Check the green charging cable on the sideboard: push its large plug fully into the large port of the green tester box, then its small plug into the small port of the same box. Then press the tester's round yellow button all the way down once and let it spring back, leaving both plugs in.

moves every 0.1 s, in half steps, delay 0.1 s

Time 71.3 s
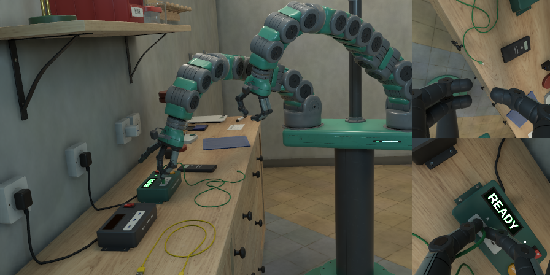C513 R460597580465593491431481570041t500494648i512596634m488508646e519524638 L533565612475593526429464561022t500520630i512481630m488481631e604492627

R500504500t500476502m500511498
Rt500477501m500512498
Rt500485497m500513499
Rt500499497m500508501
Rt500506497m500505502
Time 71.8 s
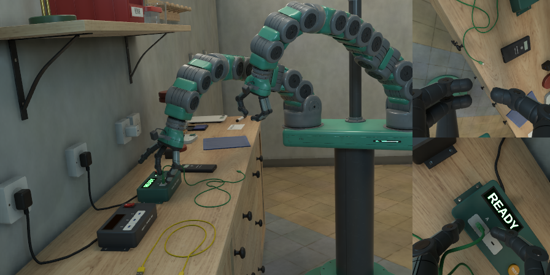C513 R460598580465593491431481569076t500466649i512596634m488522644e519524638 L533565612475593526429464561022t500520630i512481630m488481631e604492627

Rt500509497m500501502
hold
Rt500504499m500499501
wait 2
R499490496 Lt500495500i500503500m500503500
R497478492 L498502501t500497499i500501500m500501500
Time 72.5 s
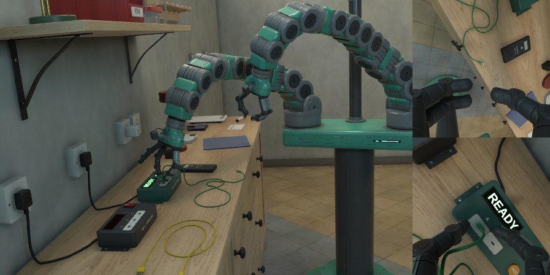C513 R460598580465593491431481569067t500476646i512596634m488525647e519524638 L533565612475593526429464561022t500520630i512481630m488481631e604492627

R498466488 L495508497496504499500t500496498i500502499m500502499
R498456488 L491518492491506499500t500501500i500501500m500501500
R505448490497502497500 L485526488489508498500t500499500i500501500
R514452497495506491500e495490504 L483532487484512497500t500499500i500501500m500502500
R527460510490514484500e493470523 L481536487482512496500i500501499
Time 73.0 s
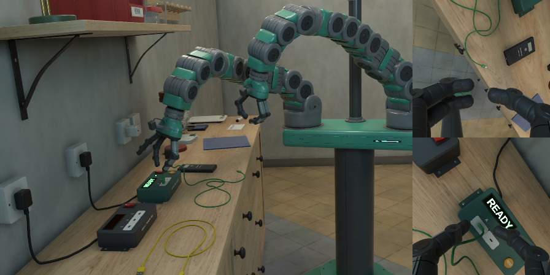C513 R460588577466594491431482570067t500476646i512596634m488525647e518524637 L532568611477595522431468565017t500517629i512483630m488483630e601495628

R542472524486522477500e498442543 L483538487484512495500t500501500i500500501m500500501
R551480531483526474500e502430554 L483538487484512497500t500499500i500502500m500501500
R556486534481530470500e506434555 L485534486485512499500t500500501i500501501
R552488535481536468500e513432551 L483532487484510497500t500499500i500501500
R551488538480540467500 L483534487484510497500i500501500m500501500
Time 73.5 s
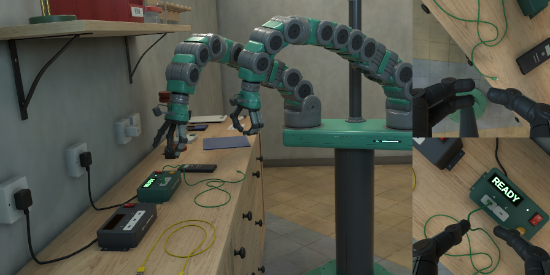C513 R471581583482597483445504583067t500476646i512596634m488524647e519509647 L527578607482598510439481577014t500516629i512485630m488485630e594501631

R545486540480542467500 L482534489484512497500
R545484540480544467500 L485534486485510499500
R540482537482546466500 L485536488487510498500
R534482537483548468500 L486536490489508498500
R528480539483550468500 L489534491492506496500
